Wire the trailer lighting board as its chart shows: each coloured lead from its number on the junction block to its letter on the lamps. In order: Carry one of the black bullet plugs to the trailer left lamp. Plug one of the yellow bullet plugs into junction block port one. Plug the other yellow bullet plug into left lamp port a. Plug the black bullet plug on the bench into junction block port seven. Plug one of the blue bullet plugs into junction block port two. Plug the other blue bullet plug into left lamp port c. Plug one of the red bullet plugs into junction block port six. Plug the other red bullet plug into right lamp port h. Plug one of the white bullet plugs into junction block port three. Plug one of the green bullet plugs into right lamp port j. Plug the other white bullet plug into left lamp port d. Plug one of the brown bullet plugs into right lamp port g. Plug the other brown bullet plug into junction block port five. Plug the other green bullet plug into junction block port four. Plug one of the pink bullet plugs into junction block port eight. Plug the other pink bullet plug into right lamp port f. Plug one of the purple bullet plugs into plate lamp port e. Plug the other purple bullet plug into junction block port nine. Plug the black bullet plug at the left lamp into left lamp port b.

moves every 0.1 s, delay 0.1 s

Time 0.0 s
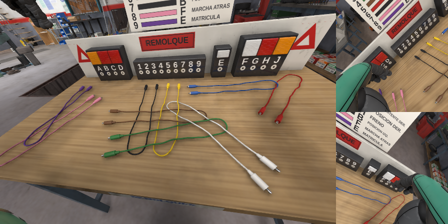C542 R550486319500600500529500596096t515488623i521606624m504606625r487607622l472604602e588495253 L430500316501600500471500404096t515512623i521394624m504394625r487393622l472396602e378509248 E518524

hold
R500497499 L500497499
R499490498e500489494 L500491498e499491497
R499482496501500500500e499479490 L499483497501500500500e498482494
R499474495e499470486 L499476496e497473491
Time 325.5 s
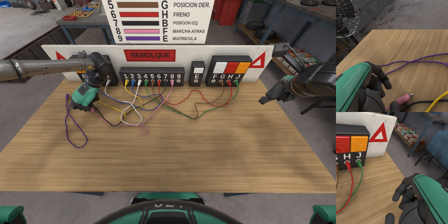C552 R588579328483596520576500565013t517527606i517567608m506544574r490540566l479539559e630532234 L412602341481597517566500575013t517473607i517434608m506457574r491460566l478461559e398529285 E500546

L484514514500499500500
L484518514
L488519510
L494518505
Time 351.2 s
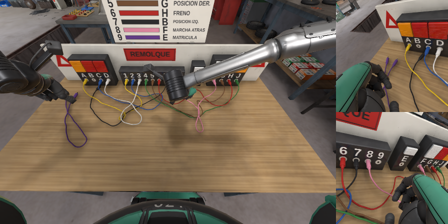C552 R504594339483597517547493588013t517527606i518566608m506543574r490540566l478539560e575511297 L414576327517597520577500436013t517473606i518433608m506456574r490459566l478461559e373534233 E500546

R440503470498468502500
R439503470498468502500
R439504470498469501500
R439504470498470501500e471504505
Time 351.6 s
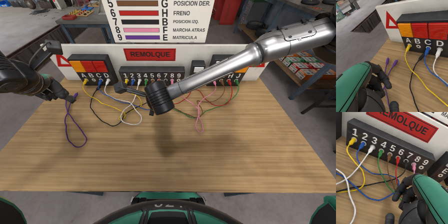C552 R482595328476597507511496599013t517527606i518566608m506543574r490540566l478539560e569512299 L414577327517597520577500436013t517473606i518433608m506456574r490459566l478461559e373534233 E500546

R439505471499470501500e467505504
R438505471499471501500e465506503
R438507471498472501500e463510502
R437507471498473501500e464520502
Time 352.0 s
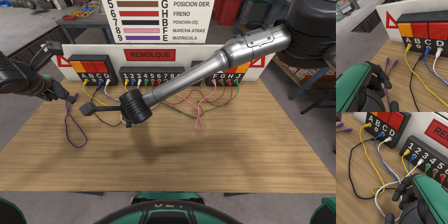C552 R458598315476597495471498596013t517527606i518566608m506543574r490540566l478539560e556514300 L414577327516597520577500436013t517473606i518433608m506456574r490459566l478461559e373533233 E500546

R437507472498474501500e468540503
R437509472498477500500e468556501
R440511473499481500500e465561495
R450511477500488501500e467553490
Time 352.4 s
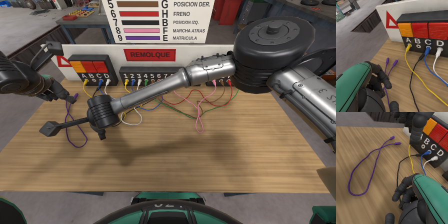C552 R434601303480597485440501580013t517527606i518566608m506543574r490540566l478539560e542527301 L414577327516597520577500436013t517473606i518433608m506456574r490459566l478461559e373534233 E500546

R462511482500494501500e473544487
R476511489e481531489
R486509494e488521492
R494506499
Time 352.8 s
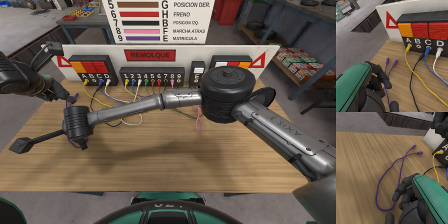C552 R419606296481597483433500574013t517527606i518566608m506543574r490540566l478539560e530546296 L414577328517597520577500436013t517473606i518433608m506456574r490459566l478461559e373534234 E500546

R498502501
hold
hold
hold
R500511500t500502500i500499499e501512497
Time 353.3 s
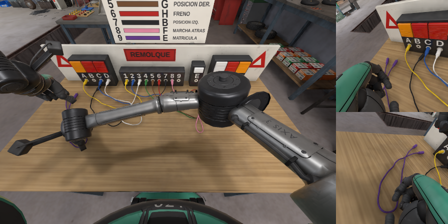C552 R419606296481597483434500575013t517527606i518566608m506543574r490540566l478539560e529547296 L414577327517597520577500436013t517473606i518433608m506456574r490459566l478461559e373534233 E500546

R500520500t500505499i500495498m500500499r500500499l500501499e501523494
R501522500t500502500i500497500m499500500r499500500l501500500e502525493
R501515500t500503499i500497499m500500499e502519494
R500510500t501508497i501493497m500500498r500500498l500500498e501514495
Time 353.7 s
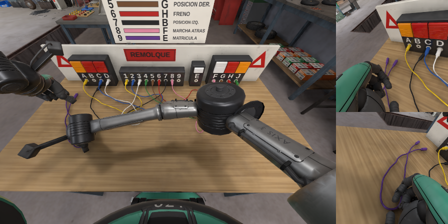C552 R419612296481597483434500575008t517530606i518563607m506543574r490540565l479539559e529554294 L414577327517597520577500436013t517473606i518433608m506456574r490459566l478461559e373534233 E500546

R500507500t500499500i500499500m500500501r500500501l500501500e501511496
Rt501503499i501496499m500500499r500500499l500500499
Rt500496503i499504503m500500502r500500501l500500501
Rt500496503
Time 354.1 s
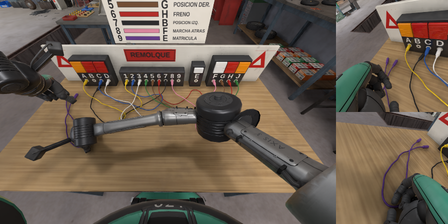C552 R418615296480597483434500575002t518534604i519559606m506543573r490540565l479539559e530558293 L414577328517597520577500436013t517473606i518433608m506456574r490459566l478461559e373534234 E500546

Rt499495503i498505503r500500501
Rt499495503i499505502
Rt499502502i500497502
R501502500i500496501e501506498
R501502500t500503501e501509497
Rt500503500i501495500e501510496
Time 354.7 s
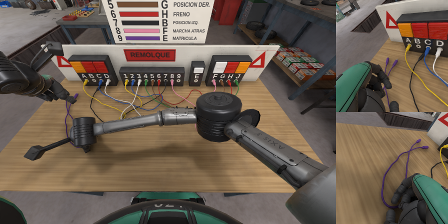C552 R418614296480597483434500575003t518534606i518560608m506543574r490540566l478539559e530558293 L414577328517597520577500436013t517473606i518433608m506456574r490459566l478461559e372534234 E500546

Ri501495500
Rt500502500i501495500e501509496
Rt499502500i500495500
Rt499502500i500495499e501511495
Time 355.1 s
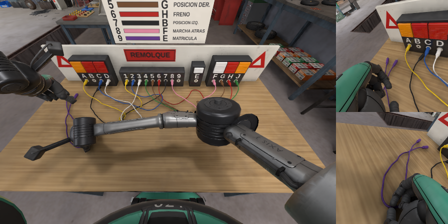C552 R419615296480597483434500575000t518537606i519554608m506543574r490540566l478539559e530561291 L414577328517597520577500436013t517473606i518433608m506456574r490459566l478461559e373534233 E500546

R500501500t499502501
R501500500t500503500i501496499
R500497500t500504500
R500493500t500500499i500499499
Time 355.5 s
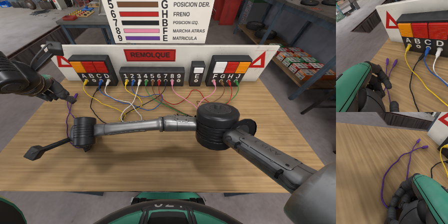C552 R419614296481597483434500575000t518538606i519552608m506543574r490540566l478539559e530564290 L414577328517597520577500436013t517473606i518433608m506456574r490459566l478461559e373534233 E500546

R500489500t501509495i502491494m500500498r500500499l501500499
R500487500t502515490i503485489m500500497r500500497l501500497
R500489500t501512493i502489492m500500497
Rt501511494i502490493m500500497r500500497
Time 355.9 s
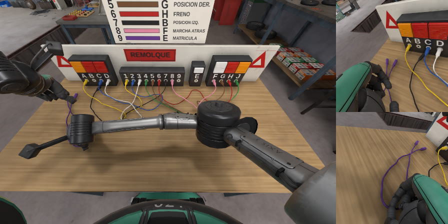C552 R419611296481597483434500575000t518538606i519551608m506543573r490540565l479539558e531562291 L414577327517597520577500436013t517473606i518433608m506456574r490459566l478461559e373534233 E500546

Rm500500497r500500497l501501498
Rm500500497l501501498
Rm500500497r500500497l500501498
R501499498m500500497r500500497l500500498
R506494492500498500500m500500497l500500498
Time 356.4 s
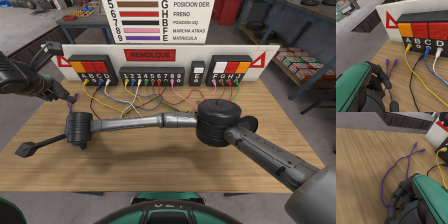C552 R419610296481597483434500575000t518538607i520551608m506543568r490540560l479540554e530562291 L414577327517597520577500436013t517473606i518433608m506456574r490459566l478461559e373534233 E500546

R511488484500495500500m500500497r500501497l500501498e512501504
R518478474500492500500l500501498e517499507
R523470467500490500500t501512493i502489492m500501498
R525463467500489500500t501514491i502487490r500501499l500501499
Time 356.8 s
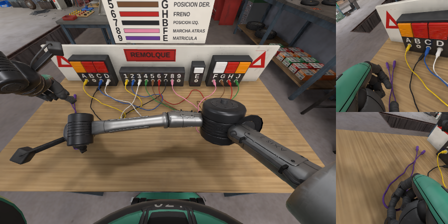C552 R423605290482597482430500571000t518538607i520551608m506543565r490541557l478541552e535562293 L414577327517597520577500436013t517473606i518433608m506456574r490459566l478461559e373534233 E500546

R525458471499488500500t502517490i503485489m500501499r500502499e518477514
R524453478499488499500t503519488i504483487m500501499e518459518
R524450484499488499500t503520486i504482485e517443518
R524448490499489499500t503522484i505480483r499501500e520443514
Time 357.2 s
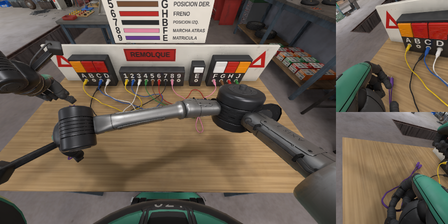C552 R433589279484597480420499560000t518539607i519551608m506545563r490542556l478542551e542553298 L414577327517597520577500436013t517473606i518433608m506456574r490459566l478461559e373534233 E500546

R525448495499490499500
R528450500500491500500
R531452503500491500500
R535455507499492499500
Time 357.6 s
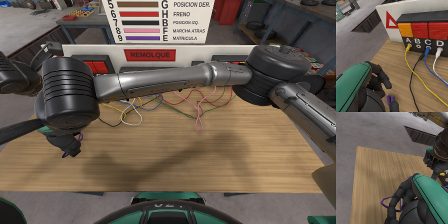C552 R443569276487597478412499548000t518539607i519551608m506545563r490543556l478542551e551536303 L414577328517597520577500436013t517473606i518433608m506456574r490459566l478461559e373534233 E500546

R538458510499493499500
R542465515
R546474519
R548488523499502500500
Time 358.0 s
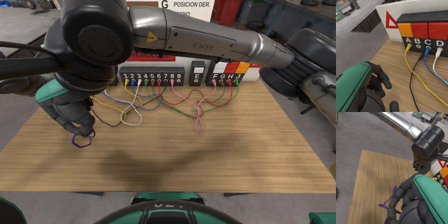C552 R457553280489597477409499541000t518539607i519551608m506545563r490543556l478542551e565531302 L414577327517597520577500436013t517473606i518433608m506456574r490459566l478461559e373534233 E500546

R549501526499505500500
R547514528499509499500
R544522528500511499500
R541529526500512499500e543523476
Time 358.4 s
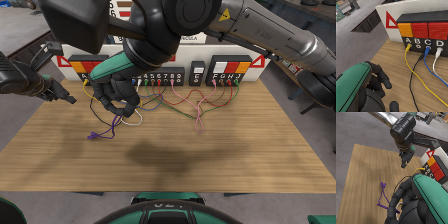C552 R476552290487596477411499546000t518539607i519551608m506545563r490543556l478542551e584534297 L414577327517597520577500436013t517473606i518433608m506456574r490459566l478461559e373534233 E500546

R540532525500512499500t503519487i504483486r500500499e538524474
R539535522500513499500t502515491i503486490m500501499r500501498l500500499e537520471
R539537519500513500500t501511493i502489492e539514466
R539538515500512500500r500501500
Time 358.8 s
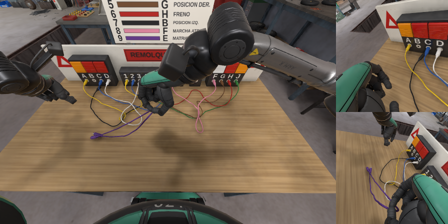C552 R492565300484597479421500561000t518539607i519551608m506545562r490543556l478542551e601543287 L414577327517597520577500436013t517473606i518433608m506456574r490459566l478461559e373534233 E500546

R540539513500512499500i502489492m500499500
R539540509500512499500r500500501
R538542507500511500500m500499501l501500501
R536544503500510500500
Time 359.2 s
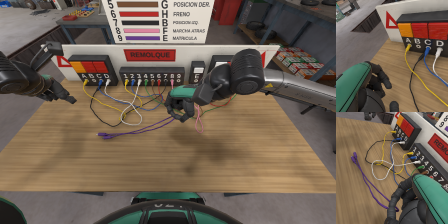C552 R510582306481597483433500575000t518539607i520551608m506545562r490544556l478542550e617547267 L414577328517597520577500436013t517473606i518433608m506456574r490459566l478461559e373534233 E500546

R533546501500510500500
R529548499500510499500t502514492i503487491
R525549498500509499500t501512493i502489492
R519542497501507500500
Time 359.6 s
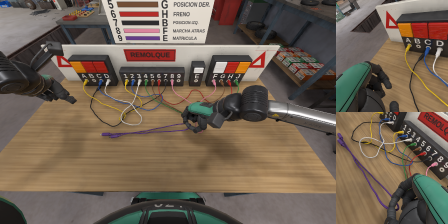C552 R521599307479597485443500582000t518539607i519551608m506545563r490544556l478542551e622548257 L414577328517597520577500436013t517473606i518433608m506456574r490459566l478461559e373534233 E500546

R514533497501506500500
R509522499500504500500t502514492i503487491
R505515499t501512493i502489492
R502507500500501500500
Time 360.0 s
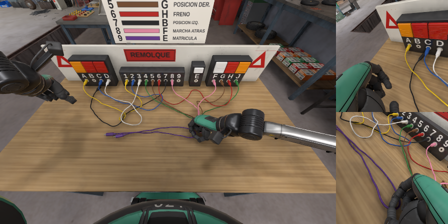C552 R527613305478597487450500586000t518539607i519551609m506545563r490544556l478542551e624549251 L414577328517597520577500436013t517473606i518433608m506456574r490459566l478461559e373534233 E500546

hold
Rt502514492i503487491
Rt502516490i503485489
Rt502518488i503483487
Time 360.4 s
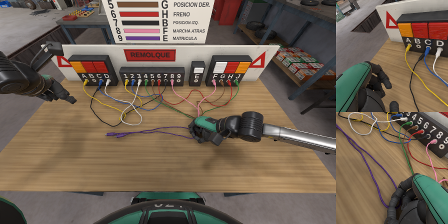C552 R528614306477597487450500587000t518539607i519551608m506545563r490544556l478542551e624549251 L414577328517597520577500436013t517473606i518433608m506456574r490459566l478461559e373534234 E500546

Rt503519487i504482486
Rt502517489i503485488m500500501r500499501
Rt501506495i501497495m500499505r500498504l501498502
Rt500494500i499511499m500498508r500497507l501498507
Rt500489500i498515500m500500506r500498508l501498508
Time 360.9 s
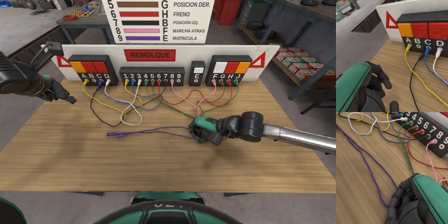C552 R528615305478597487451500587000t518539606i520552607m506544565r490542558l479541552e624549251 L414577328517597520577500436013t517473606i518433608m506456574r490459566l478461559e373534233 E500546

Rt499487501i497516501m500500506
Rt499487502i498509501m500500505r500499503l500499502
Rt499490501i499505500l500500501
Rr500500501
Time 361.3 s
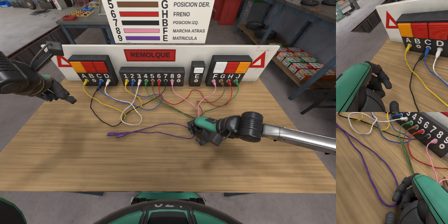C552 R528615306478597487451500587012t517528606i517567607m506543573r490540565l479539559e624549251 L414577328517597520577500436013t517473606i518433608m506456574r490459566l478461559e373534233 E500546

R501500500t500501500i500499499
Rt500508499i501494498m500500498r500501498l500500499
R500495500t501514497i502488496m500500497r500500497l500500497
R499489500t501516494i502486494m500500497r500500497
